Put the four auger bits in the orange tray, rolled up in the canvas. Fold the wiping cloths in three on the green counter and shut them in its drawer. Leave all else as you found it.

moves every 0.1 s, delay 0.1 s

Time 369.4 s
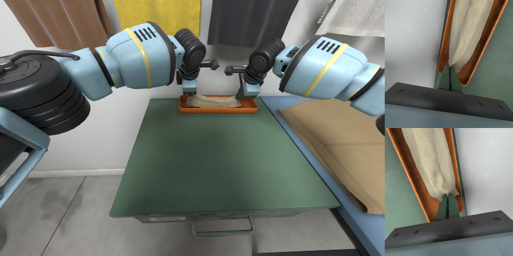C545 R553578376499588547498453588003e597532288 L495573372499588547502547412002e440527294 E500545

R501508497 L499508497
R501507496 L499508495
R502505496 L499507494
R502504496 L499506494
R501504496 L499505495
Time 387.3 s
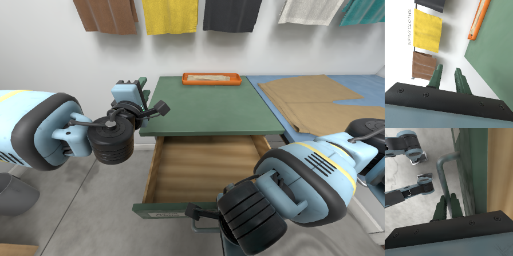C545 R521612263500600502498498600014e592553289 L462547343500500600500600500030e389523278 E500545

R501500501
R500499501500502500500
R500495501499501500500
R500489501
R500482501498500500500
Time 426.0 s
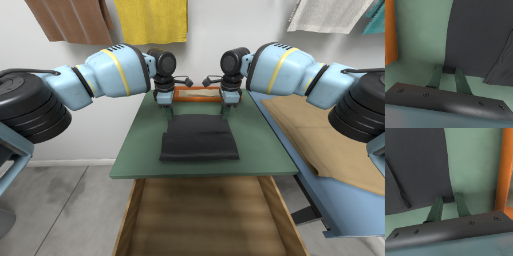C545 R535589357500600500500500600030e577532294 L475589354500600500501500400030e427533294 E500545

R500504500500500500495 L500504500500500500494
R500504499
R500504499500500500494 L500504500500500500495
R500503499 L500504500
R500503500500500500495 L500504499500500500495
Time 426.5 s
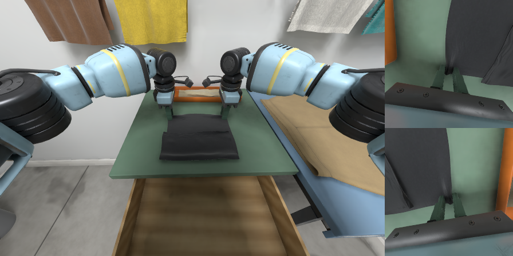C545 R535589357500600500500500600019e578532294 L475589354500600500501500400020e427533294 E500545

R500504499
R500504499500500500496 L500504499500500500495
hold
R501503499500500500497 L499504499500500500497
hold
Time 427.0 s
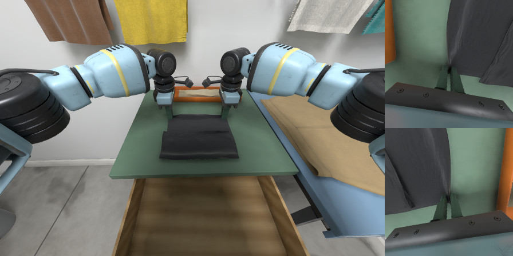C545 R535589356500600500499500600005e578532294 L475589353500600500501500400004e426533294 E500545

R501504499500500500495 L500504499
L500503499
R500504499 L500504498
hold
R501503499
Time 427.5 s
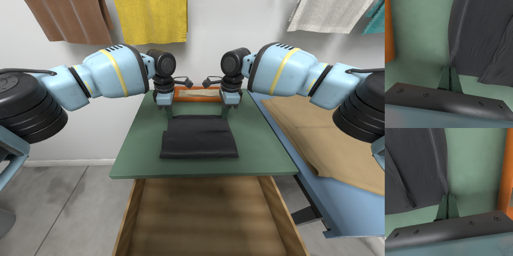C545 R535589355500600500499500600002e579531294 L474589353500600500501500400003e425533294 E500545

hold
R501504500
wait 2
R500502500500500500500 L500501500500500500500
R499500499501500500500 L500499499501500500500
R499496499 L501494499
R500491498502500500500 L501489499501501500500
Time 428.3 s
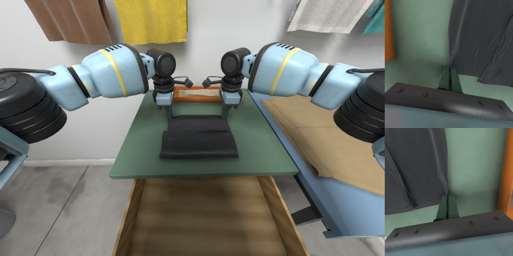C545 R535589355500600501499499600002e580531293 L475589352500600501501501400003e424532294 E500545

R501485495503500500500 L501484496503500500500
R501481491505500500500 L500481492505500500500
R500478488506500500500 L499478488506500500500
R500477485506500500500 L500478485506500500500
R501479483507500500500 L500479482507500500500
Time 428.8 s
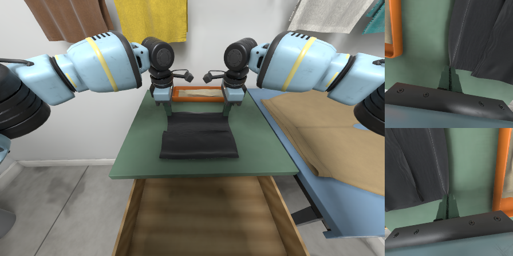C545 R535581351500600508499492600002e586527291 L475580349500600507501507400003e419528292 E500545

R501482480508500500500e522484488 L500482479508500500500e480485491
R501486478509500500500 L500486477509500500500e479485490
R501490477509500500500 L500490476509500500500e480488490
R501495477509500500500 L500495476509500500500
R501498476510500500500 L500499477509500500500
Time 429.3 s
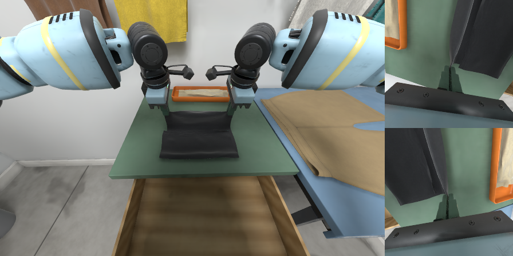C545 R535572340500597523499477597002e597519285 L475571338500597523501523403003e408520287 E500545

R501501476510500500500 L500502477509500500500
R501502477509500500500 L500503477509500500500
R501506479509500500500 L500506477508500500500
R501511480509500500500e511500493 L500511479508500500500
R501515482509500500500e508502495 L500515482509500500500e495500498
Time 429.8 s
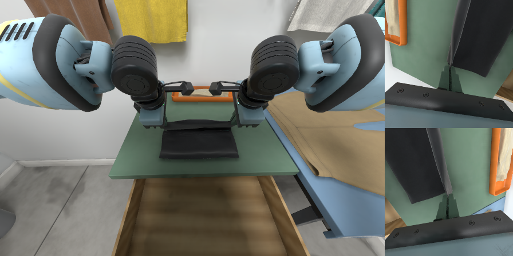C545 R535573327500591541499459591002e607518279 L475573324500591541501541409003e400519283 E500545

R501517484509500500500e505506498 L500517484509500500500
R500517487507500500500e504507500 L500517487507500500500
R500516490505500500500e503508501 L499517490504500501500
R500515493504500500500e500507502 L499515492503500500500
R501515494503500500500 L500515493504500500500
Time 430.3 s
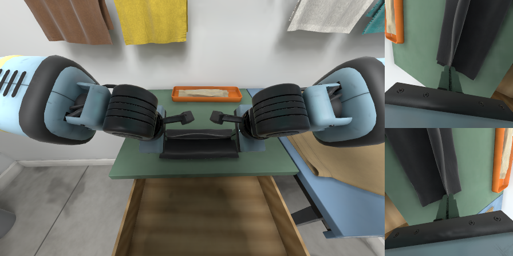C545 R535581319500585553499447585002e609522279 L475581317499585552500552415003e399521284 E500545

R500511495504500500500 L500511495504500500500
R500508496504500501510 L500509496503500500504
R500504498502500500505 L500504498
R501502499499500500503 L500501499500500500505
R500501499 L500500499499500501500
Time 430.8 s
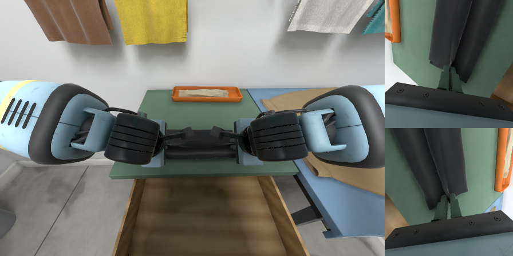C545 R535586317499582557499443582004e609524279 L475586315500582557501557418004e400524285 E500545

R500500500498500500503 L500500499498500500504
R500500499 L500501500498500500500
R500501499498500500500 L500501499498500500500
R500501497494500500500 L500501497494500500500
R500501495491500500500 L500500495491500500500
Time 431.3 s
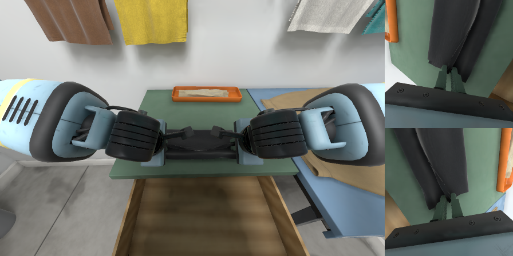C545 R535587317499584555499445584012e609524279 L475587315500584554500554416011e400524285 E500545

R500501491489500499500 L500501492489500500500
R500501489489500499500 L500501489489500500500
R500501488489500500500 L500501488489500500500
R500501489489500500500 L500501489489500500500
R501502490488500499500 L500501490489500500500
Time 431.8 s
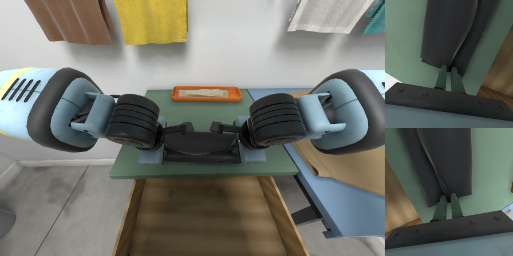C545 R535587312499593538499462593012e609524279 L475587310500593538501538407012e399524284 E500545

R500501491488500499506e499498501 L500501492489500500506
R500498494490500500500e498496500 L499499495490500500500
R501495496492500500506 L500495496491500500512e502497500
R501491497492500500500 L500490497492500500500e502493499
R500488498492500500506 L500488497493500500506
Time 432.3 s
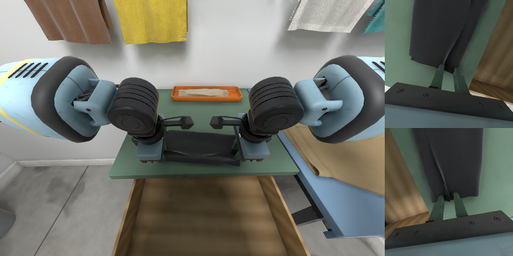C545 R535586308500598518499482598024e608522279 L475586306500598518501518402024e399524284 E500545

R500486498492500500500 L500487497492500500500
R500484498493500499500 L500484499493500500500
R500490499 L501489499495500500500
R500497500498500500500
hold
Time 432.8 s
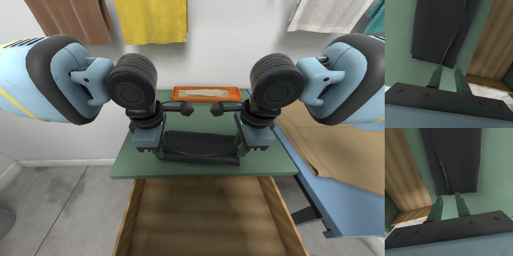C545 R535580307500600507499493600030e607520280 L475579305500600507501507400030e400522284 E500545

R500500500500500500500
R499500500500500500496 L500501502500501500496
R498502501499502500500 L500502508499503500500
R497504503497505500496 L501504514497504501496
R497506504496506500500 L501506514496505501500
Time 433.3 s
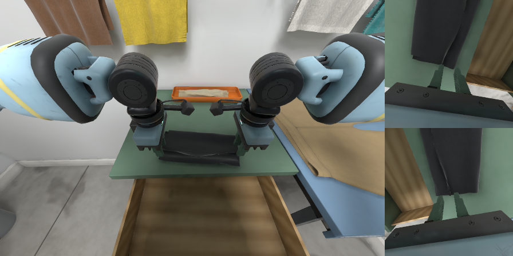C545 R535580307500600506500494600026e606520280 L475580307500600506499506400026e401523285 E500545

R497506503496506500500 L501507511496505500500
R498506502497504500500 L500506506498504500500
R499507501 L500507503
R500508501 L500508502
R500508501 L500509502
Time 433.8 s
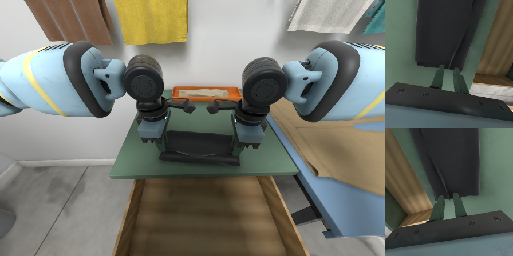C545 R534584309500600500508500600022e604523282 L476584311500600501492501400022e403526287 E500545

R500509501 L500509501
R500509500 L500509500
R500505500 L500506500
hold
hold
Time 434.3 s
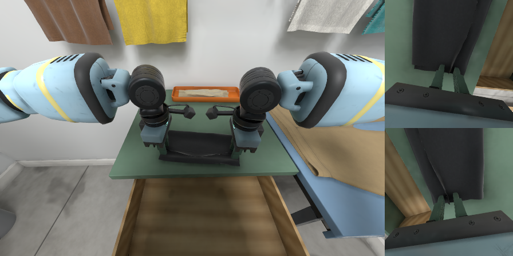C545 R534587309500600500508500600022e604524283 L475588312500600501492501400022e403528287 E500545

hold
R500500500500500500493 L500500500500500500492
hold
hold
hold
R500500500500500500494 L500500500500500500494
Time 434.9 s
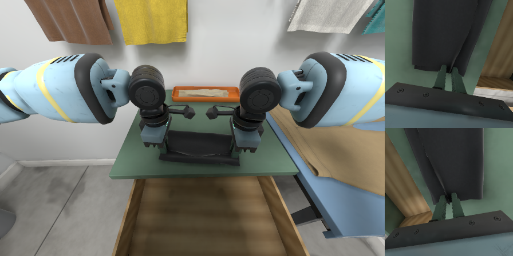C545 R534587309500600500508500600015e604524283 L475588312500600501492501400014e403528287 E500545

hold
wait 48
R500500500500500500495 L500500500500500500493
hold
hold
hold
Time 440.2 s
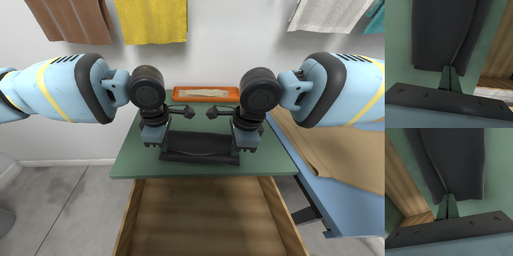C545 R533587309500600500508500600002e604524283 L475588312500600501492501400002e403528287 E500545

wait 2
R501493502505500500500 L500492502504500499500e498492498
R501485504510500499500 L501484504509500499500e495486495
R500481503512500499500e503485494 L501481504511499499500
R500483503511500499500e503485494 L501483504511499499500
R500485504510500499500e502488495 L500484504511500499500
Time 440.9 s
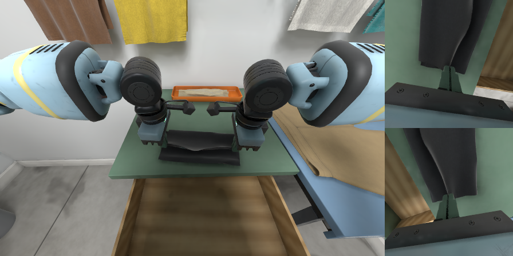C545 R534581310501599514508486599002e605519280 L476581313501599513493513401002e401522285 E500545

R500485504510500499500e503489495 L500484504510500499500
R500484503510500500500 L500483504509500499500
R500485503509500500500 L501484504509500499500
R500489502509500499500 L501489503510500499500
R500493502510500499500 L500493501510500499500
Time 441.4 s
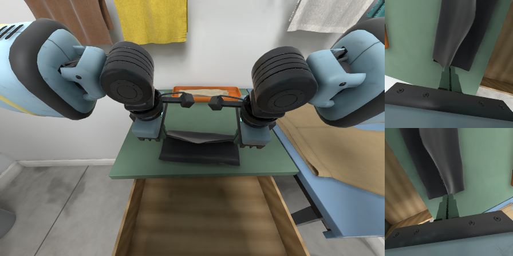C545 R534574312502596530508470595002e606515279 L476574315502596529493529405002e399518283 E500545

R500499498511499499500 L499499497511500499500
R500504493512500499500 L499505494513500499500
R499508490513500499500 L499509490514500499500
R499510489513500499500 L499510489513500499500
R499511490510500500500 L499510490511500499500
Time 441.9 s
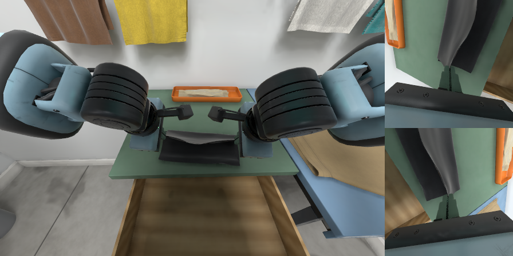C545 R533574309504586551506449586002e606514278 L476574312504586552494552415002e397518281 E500545

R499510493507500500500 L499509492509500499500
R500509494505500499500e495500504 L499509493507500500500e503502502
R500509495505500499500 L499510494506500500500e504503503
R500509496505500500500 L500509495507500500500e504504504
R499508496505500500500 L500509496507500499500
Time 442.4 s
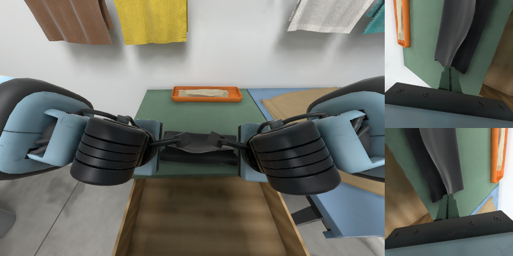C545 R533579306505579561506439579002e603515280 L475579309505577563494563423002e398520282 E500545

R500505498
hold
L500500500
hold
hold
R500498498499500500500 L500499499
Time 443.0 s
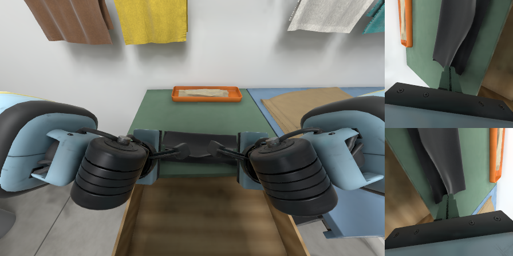C545 R533581305505577564506436577002e602516281 L475581308505573568494568427002e399522283 E500545

R500497496498500500500 L500497497499500500500
R500497496497500501500 L500497496498500500500
R500499496496500501500 L500499496498500501500
R500501496496500500500 L500501495498500501500
R499503495496500500500 L500503495498500500500
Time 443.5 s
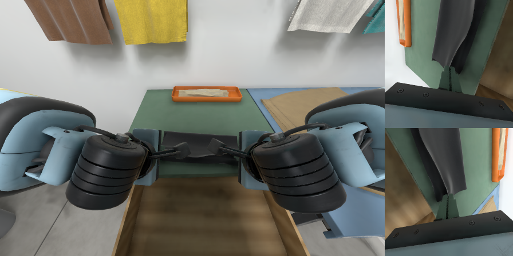C545 R533580303504580560507440580002e603516281 L475580306505575566494566425002e399521283 E500545

R499505494496500500500 L499505495497500500500
R500505495496500500510 L499505496497500500510
R500503497497500500506 L500503498499500500506
R500502499 L500501499500500500503
R500501500500500500504 L500501499
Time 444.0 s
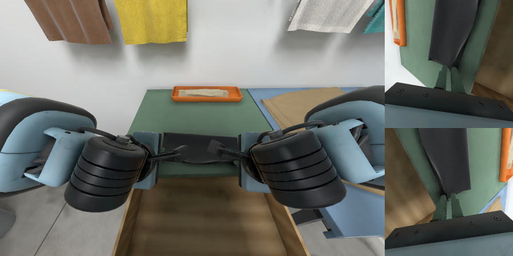C545 R533582301504584555507445583006e603516281 L475582304505578563494563423005e399522283 E500545

R500501500
hold
R500500499499500500500 L500500499
R500498497497500500500 L500499498497500500500
R500496496495500501500 L500497496494500501500
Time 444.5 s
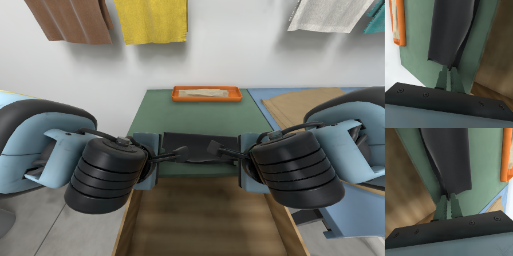C545 R533582300504584554507446584010e603516281 L475582303505578563494563422010e399522283 E500545

R500495494494500501500 L499495494493500501500
R500494493494500500500 L500494492493500500500
R500492494494500500500e502491495 L499493493493500500500
R500492496493500500503 L499492495493500501503
R500491500492500501500 L500492500491500501500
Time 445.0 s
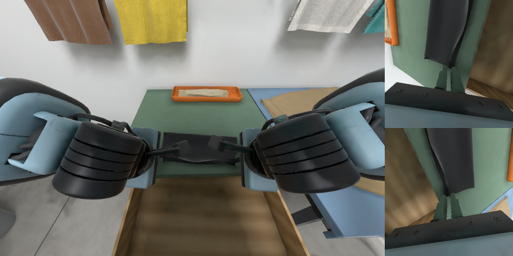C545 R533579297503589546507454589010e605514279 L475580300504585553494553416010e397519282 E500545

R500491505491500501504 L501491506489500501504
R501491510490500500500 L500490512487500501500e499494497
R501491514489500500503 L500489515487500501503
R502492517490500501500 L500491517488500501500
R502495517490500501503 L501494517488500501500
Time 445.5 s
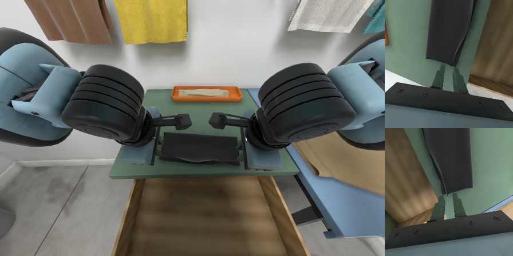C545 R533574302502596528508472596019e607514277 L475574305503595532493533406020e397517281 E500545

R501498516492500500500 L501498517490500501500
R501500516494500500500 L501500517493500501505
R501502516495500500500 L501502516494500501500
R502503517495500501505 L502502517494500500500
R502504517495500501500e496504504 L503504518494500500500
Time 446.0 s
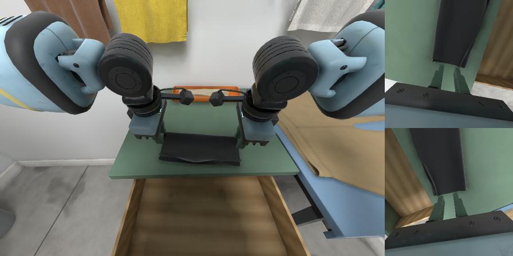C545 R534573310501599516508484598022e606516279 L475573313501598518492518402025e400519283 E500545

R502506518495500500500e494503505 L503506518494500501505
R501507518495500500500e494506506 L503508518494500501500
R502509517495500501500e493506506 L502509517495500500500
R501506511e495504504 L502506511497500500500
R500502504500500500503
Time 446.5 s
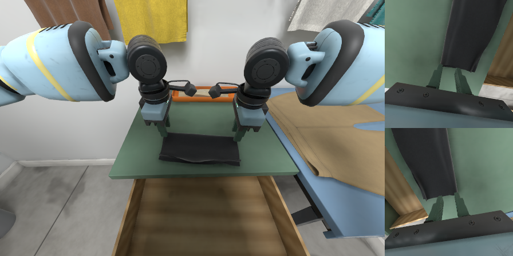C545 R535577319500600506508494600027e603519282 L477577323501600506492506401030e406522287 E500545

R500499500
hold
hold
hold
R499506503498499500500 L503506503498499500497
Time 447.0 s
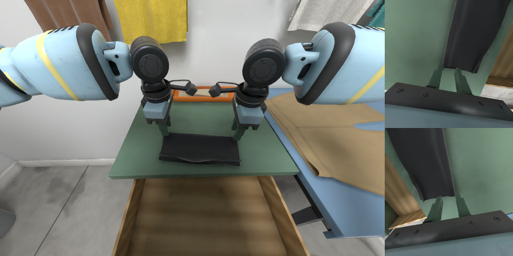C545 R535577320500600506508494600030e602519282 L477577324500600506492506400030e407523287 E500545

R498512506496499500495 L506512506497499500500
R498515507496499500500 L507515506496499501500
R498513506497499500500 L505513505497499501500
R498511503498499500500 L503511502498500500500
R499509502 L502509502e502502501
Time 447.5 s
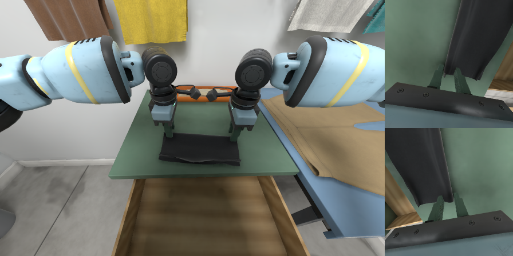C545 R534584323500600500506500600025e599524285 L479583326500600500494500400027e412527290 E500545

R499508501 L501509501
R500508501 L501508501
R500507500 L501507500
R500505500 L501506500
R500503500
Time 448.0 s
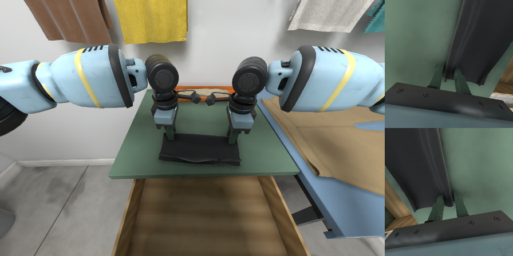C545 R534587323500600500506500600025e599525285 L480587326500600500494500400027e412527290 E500545

hold
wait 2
L499501500
R500501500 L499502500
R500502500 L500503500
R500503500 L500503500
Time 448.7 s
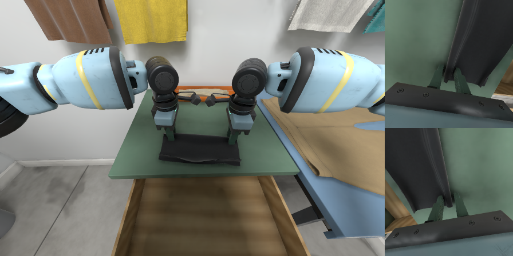C545 R534587324500600500506500600025e599526286 L480588326500600500494500400027e412528290 E500545

R500503500 L500504500
R500503500 L500504500
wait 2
R500503500500500500496 L500504500500500500495
R500503499 L500504499
R500503499500500500496 L500503499500500500493
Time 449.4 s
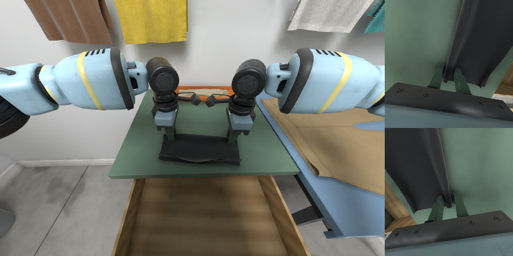C545 R534588324500600500506500600021e599526286 L480588326500600500494500400022e412529291 E500545

R500503499 L500503499
R500503499500500500494 L500503499500499500494
hold
R501503499500500500497 L500504499500500500496
L500504498
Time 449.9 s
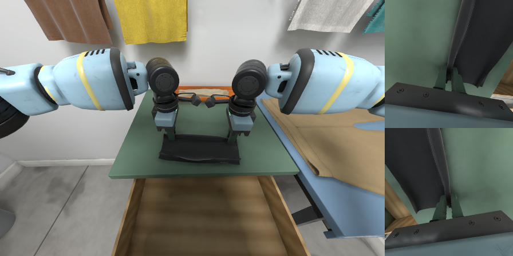C545 R534588323500600500506500600012e599526286 L480588326500600500494500400013e412528290 E500545

R501503499500500500496 L499503498500500500496
R501503498 L499503498
R501504498500500500495 L499504498500500500495
R501503498500500500495 L499504498499500500495
hold
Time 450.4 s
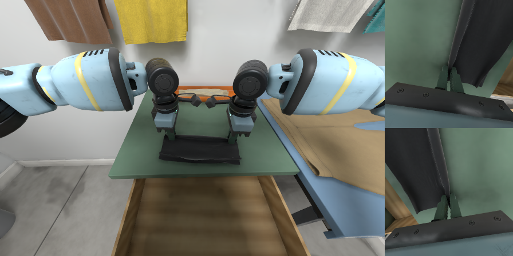C545 R534588322500600500506500600008e600526285 L480588325500600501494501400008e412528290 E500545

L499503499
hold
R501504499 L499504499
hold
R501504499499500499500
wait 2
R501498499 L499498499500500501500
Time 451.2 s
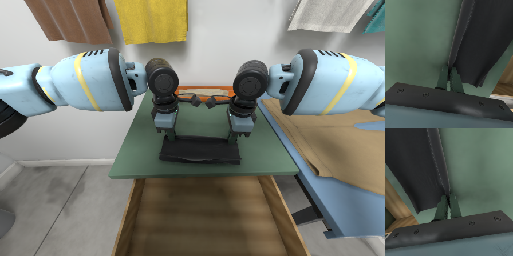C545 R534588322500600500506500600008e600526285 L480588325501600500494500400008e411529290 E500545

R501492498 L499492498
R500487497 L499487497
R499484496 L499484495
R499482494499499499500 L499482494499500500500
R499481493498499499500 L499481493498500501500
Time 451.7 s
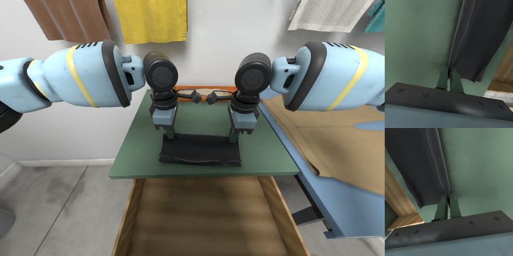C545 R534582320500600499506501600007e600523284 L480582323500600500494500400007e411525289 E500545

R499479492498499500500e499487497 L498479491497499501500e497487496
R498479491498500500500 L498478488497499500500e498486496
R498480488497499500500 L497479486
R497482487497499500500 L496482485497499500500
R497481486496499500500 L496482484496499500500
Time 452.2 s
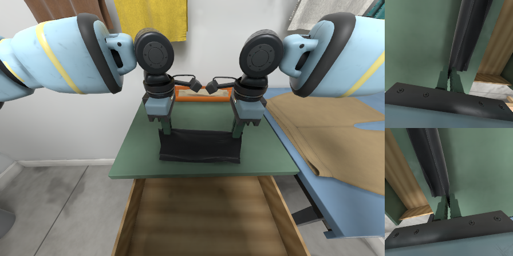C545 R533572316500600496504504600007e600519283 L479572318499600496495496400007e409520288 E500545

R496482483495499500500 L496483481495499501500
R496484480495499499500 L495483477495498501500
R496485478495498499500e498491498 L494485475494498500500
R496489477494498500500e500491497 L494489474494499500500
R496492476494499500500 L495492473494499500500
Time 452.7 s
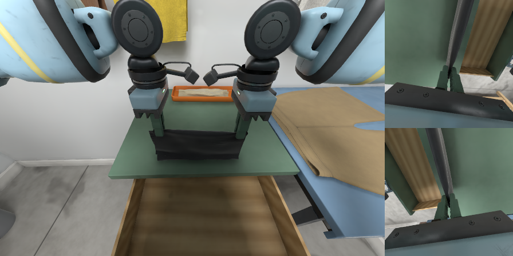C545 R531563306501599487502513599007e599515282 L477563307499599488498488401007e406517285 E500545

R497497474494499500500 L496497472493499501500
R497499473493499500500 L496499471493499501500e492499496
R497501472493499500500 L495501470493499500500e492500496
R497502471493500500500 L495502469493499500500e490502496
R497502470493500500500 L496502469492500500500e493502497
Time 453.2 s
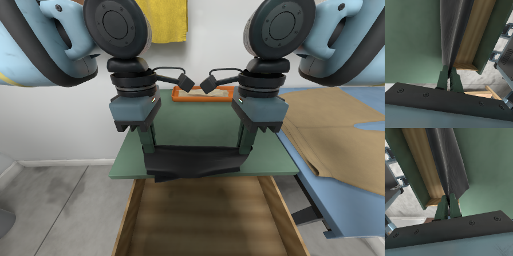C545 R528561292501597476500524597007e600514282 L474561292499597476500476403007e401516283 E500545

R498503470492499499500 L497503469492500500500
R499503471492499499500 L497503469493499500500
R499504471493499500500e502500499 L497504470493499500500
R500506471493500500500e504502499 L499506471493500500500
R501508471493500500500e505506500 L499509470493500500500
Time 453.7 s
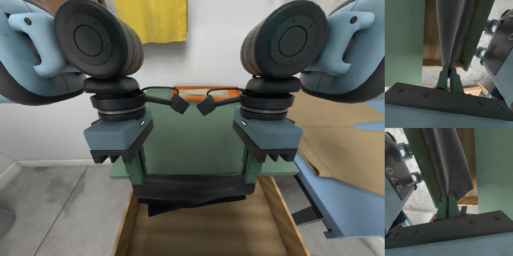C545 R527563276501593463499537593004e601515282 L473563275500593464501464407007e397518281 E500545

R501513471493500500490e504508501 L499513470493500500500
R501516471494500500500 L499516470493500500500
R501518472494500499500 L499519472493500500500
R501519474493500500500 L499520474493500500500
R501520477493500500500 L499520477493500501500
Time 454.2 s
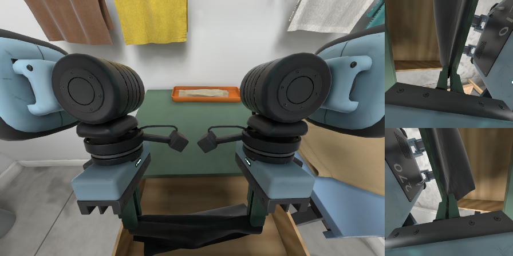C545 R527571259501588452500548588003e602521283 L473571258500587451501451413007e396525283 E500545

R502519481493500500500 L500518481494500501500e501510503
R502517484 L500517484496501500500
R501516486498500499500 L499516486498501500500
R501515488498500499500e498506502 L499516488498500500500
R501515489e498506502 L499516490
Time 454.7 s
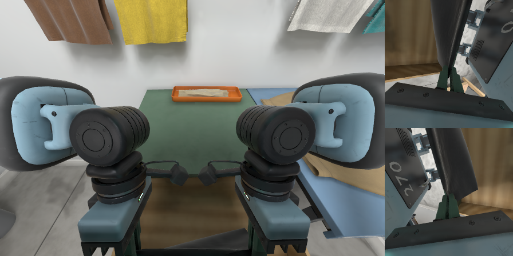C545 R527579250501583445500555583003e602526284 L473579249500583445501445417007e396529284 E500545

R501516490e500506502 L499516491499500500500
R501515492499499500500 L499515492
R501514495 L499515494499500500500
R501514497499500500500 L499514496
R501509498499500500500 L499509499
